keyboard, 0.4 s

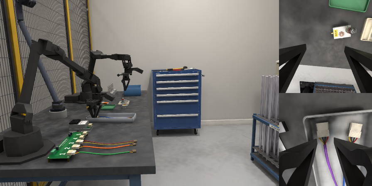R -260 313 1103, -6 100 3, 18 -2 98, 29. L -98 194 1344, -6 100 -2, -2 2 100, 66. Camera 1161, -1 17 99, 100 4 0

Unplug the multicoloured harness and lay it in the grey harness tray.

R> a5 r31 s7 k2 j1 z4
